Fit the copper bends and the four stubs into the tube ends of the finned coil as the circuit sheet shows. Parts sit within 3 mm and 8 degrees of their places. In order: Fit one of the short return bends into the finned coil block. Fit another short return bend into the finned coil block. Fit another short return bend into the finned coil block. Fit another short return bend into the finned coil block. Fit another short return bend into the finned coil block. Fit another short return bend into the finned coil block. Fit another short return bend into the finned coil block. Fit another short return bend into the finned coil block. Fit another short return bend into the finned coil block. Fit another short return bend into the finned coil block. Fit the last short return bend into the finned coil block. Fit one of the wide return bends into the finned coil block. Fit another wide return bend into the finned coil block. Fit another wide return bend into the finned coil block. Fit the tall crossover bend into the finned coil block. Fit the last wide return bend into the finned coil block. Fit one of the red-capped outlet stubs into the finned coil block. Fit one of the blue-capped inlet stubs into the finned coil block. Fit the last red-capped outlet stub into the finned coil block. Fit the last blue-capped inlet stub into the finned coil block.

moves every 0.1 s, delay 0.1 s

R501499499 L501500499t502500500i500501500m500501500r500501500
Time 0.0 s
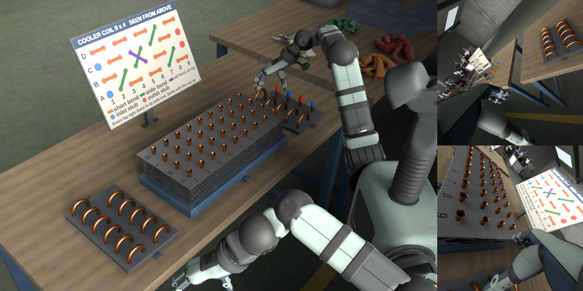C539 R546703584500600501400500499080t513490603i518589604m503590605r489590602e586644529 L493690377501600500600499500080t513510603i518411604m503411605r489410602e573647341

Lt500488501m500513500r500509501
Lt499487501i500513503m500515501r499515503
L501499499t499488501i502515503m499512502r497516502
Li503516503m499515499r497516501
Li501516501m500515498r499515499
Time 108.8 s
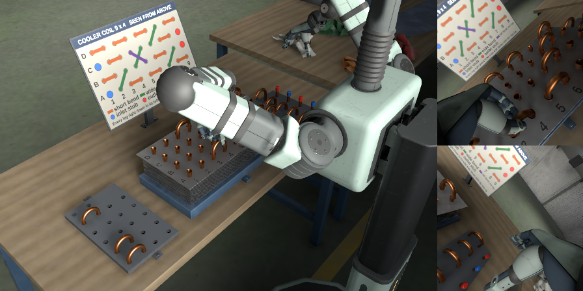C539 R569679609500600500424500565080t513490603i518589604m503590605r489590602e577595543 L499701509529596500569479430006t512485606i517466596m504466594r492473557e482613437

hold
Lt499505499i500501500m500499500
Lt501508499i500501500
Lt503513499i500499500
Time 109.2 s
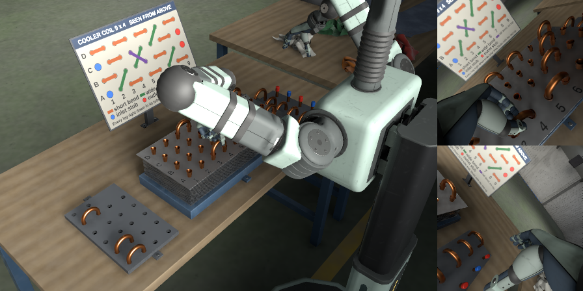C539 R569679609500600500424500565080t513490603i518589604m503590605r489590602e577595543 L499701509529596499569479430008t511487605i517467596m504466594r492473557e482613437

Lt504512499i500499500
Lt501508499
Lt499505500
Lt498501500i500500501
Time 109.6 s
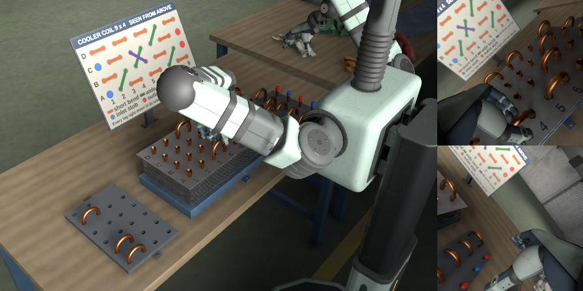C539 R569679609500600500424500565080t513490603i518589604m503590605r489590602e577595543 L499701509529596499569479430021t514499604i517466596m504465594r492473557e482613437

hold
hold
L501492499t500498500i500499500
L500484498
L496483494t500498500
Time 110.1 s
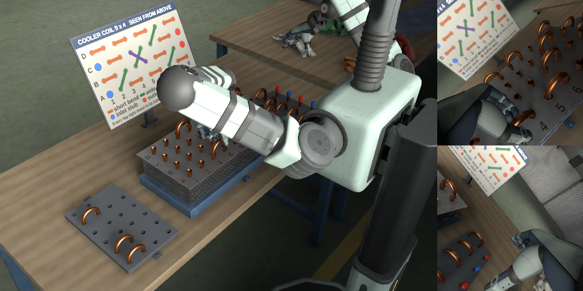C539 R569679609500600500424500565080t513490603i518589604m503590605r489590602e577595543 L499700509529596499569479430021t513500605i517466597m504465594r492473557e482613437

L491487489
L481494479
L470499469501499501500
L464504462502499502500e496525449
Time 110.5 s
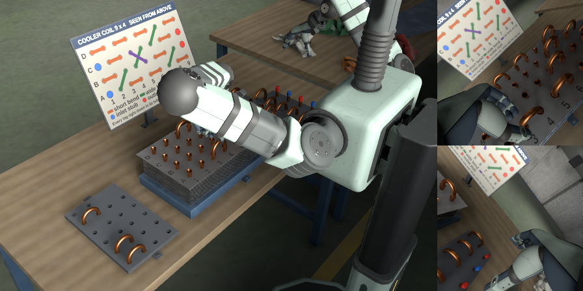C539 R569679609500600499424500565080t513490603i518589604m503590605r489590602e577595543 L495695504528596499569479430020t513498605i517465597m504465594r492473557e483612428

L462506460502499503500e498531446
L461508460502499503500
L462509461502499503500
L463512462502499503500
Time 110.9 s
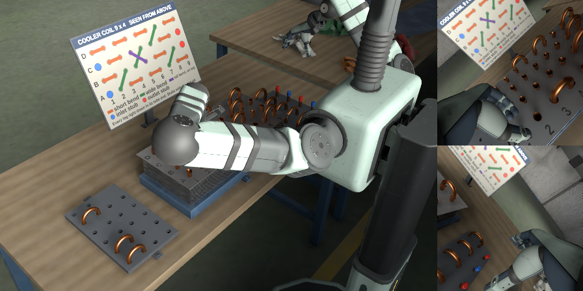C539 R568679608500600500424500565080t513490603i518589604m503590605r489590602e577595544 L478697488525597503570484431020t513498605i517465597m504465594r492473557e483624405

L463513463502499504500
L463514462502499504500
L464516462502499504500
L464518463503499503500
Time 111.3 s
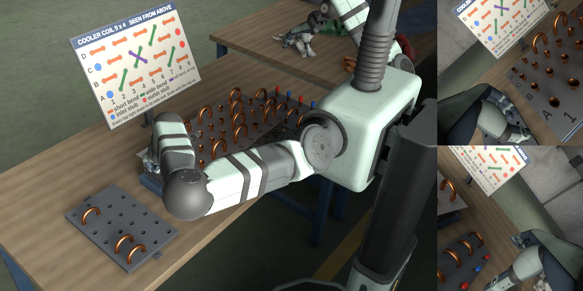C539 R569679608500600500424500565080t513490603i518589604m503590605r489590602e577595544 L462703472521598507572489432020t513498605i517465597m504465594r492473557e488640387

L464519464502499503500
L465521465502499503500
L467524466502499503500
L470528469501499503500
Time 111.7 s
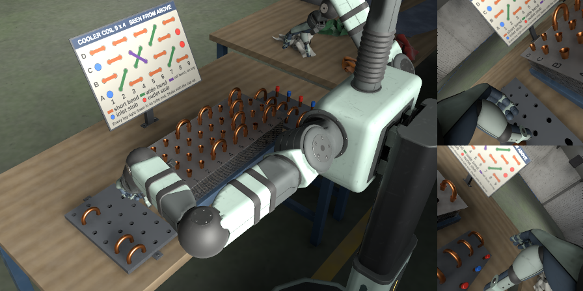C539 R568679608500600500424500565080t513490603i518589604m503590605r489590602e577595544 L446712456517598511573495432020t513498605i517465597m504465594r492473557e495653380

L475529474501499503500
L485525483
L494518492
L499509498
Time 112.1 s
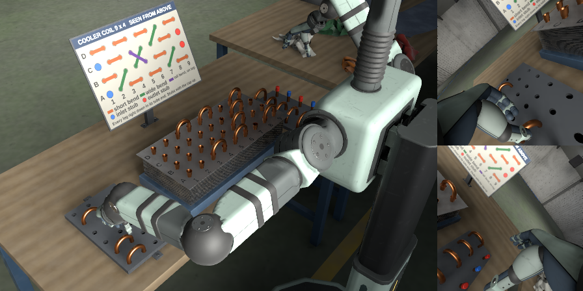C539 R568679608500600500424500565080t513490603i518589604m503590605r489590602e577595544 L435724445514598513574498433020t513498605i517465597m504465594r492473557e496656379

hold
L502499500
hold
hold
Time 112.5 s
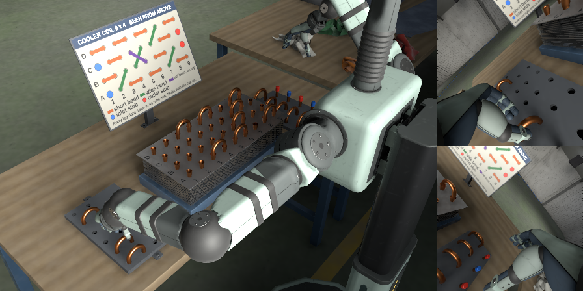C539 R569679608500600500424500565080t513490603i518589604m503590605r489590602e577595544 L434726445513598513574499433020t513498605i517465597m504465594r492473557e495655379

hold
hold
L503499501
hold
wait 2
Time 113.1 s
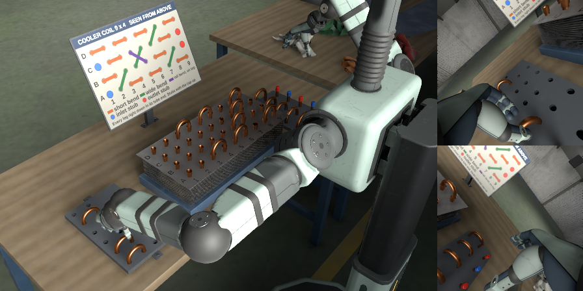C539 R568679608500600500424500565080t513490603i518589604m503590605r489590602e577595544 L435726445513598513574499433020t513498605i517465597m504465594r492473557e495655379

L500502500
L500506499
L501509499
L502509499
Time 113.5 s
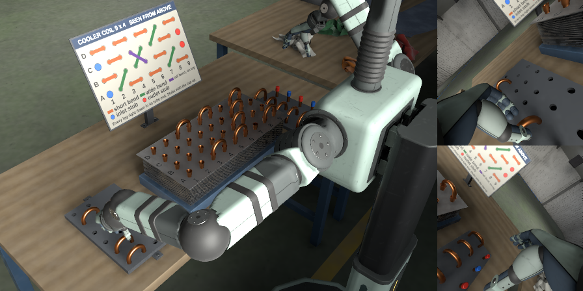C539 R568679608500600500424500565080t513490603i518589604m503590605r489590602e577595544 L434728445514598513574498433020t513498605i517465597m504465594r492473557e495654380

L503507499
L503505498
L503502499
hold
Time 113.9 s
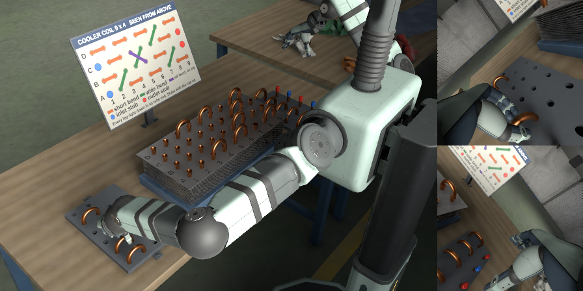C539 R568679608500600500424500565080t513490603i518589604m503590605r489590602e577595544 L435732444514598513574498433020t513498605i517465597m504465594r492473557e494653380

hold
hold
Lt499486500
hold
Lt500487500
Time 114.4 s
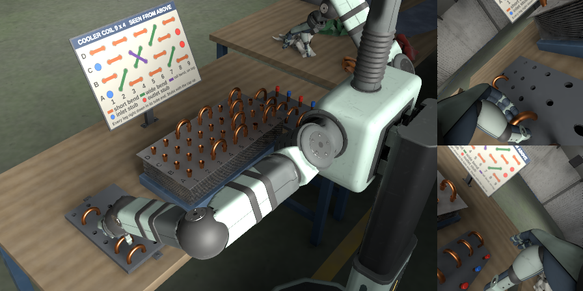C539 R568679608500600500424500565080t513490603i518589604m503590605r489590602e577595544 L435732444513598513574499433018t512495605i517465597m504465594r492473557e494654380

Lt501491500
Lt501491499i500501500m500501499
Lt500492500i500502500m500502499
Lm500503499
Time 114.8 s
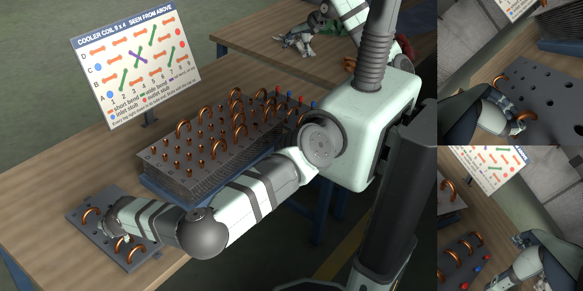C539 R568679608500600500424500565080t513490603i518589604m503590605r489590602e577595544 L435732444513598513574499433007t512484605i517464598m504464595r492473557e494654380

Lt499494500i500503499m500504498
Lt499492500i500504498
Lt500491499i500504497m500504496
hold
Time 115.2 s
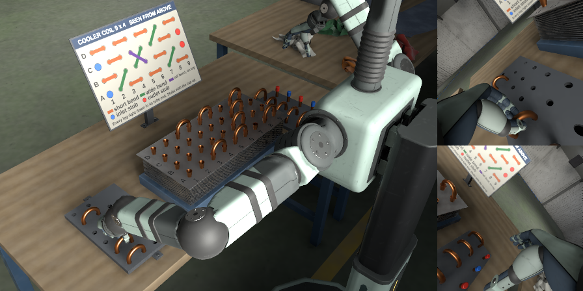C539 R569679608500600500424500565080t513490603i518589604m503590605r489590602e577595544 L435732444513598513574499433007t512485606i517465598m504465595r492473557e494654380

hold
L501494500
L501487500
L503476501
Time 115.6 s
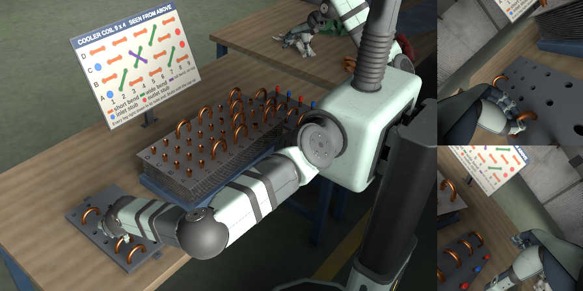C539 R568679608500600500424500565080t513490603i518589604m503590605r489590602e577595544 L435731444514598513574498433006t512485606i517466597m504465594r492473557e494654380

L505467504
L509458513
L514454522
L518455529500500501500
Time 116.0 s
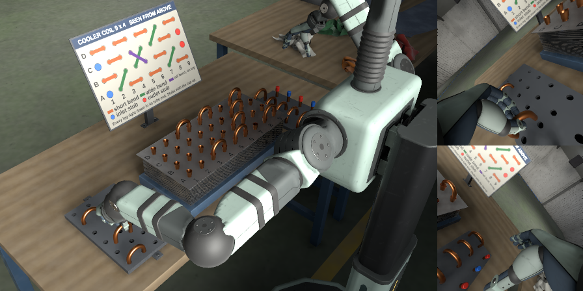C539 R568679608500600500424500565080t513490603i518589604m503590605r489590602e577595544 L436719447513598513574499433006t512485606i517466597m504465594r492473557e496656378

L520459533
L522463537
L523467540
L525472543501500500500
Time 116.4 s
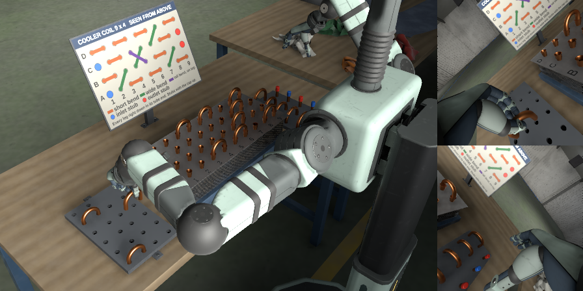C539 R568679608500600500424500565080t513490603i518589604m503590605r489590602e577595544 L444701461512598513575500433006t512485606i517466597m504465594r492473557e493649381

L526476545
L527481546
L527485547
L527488548e487466544
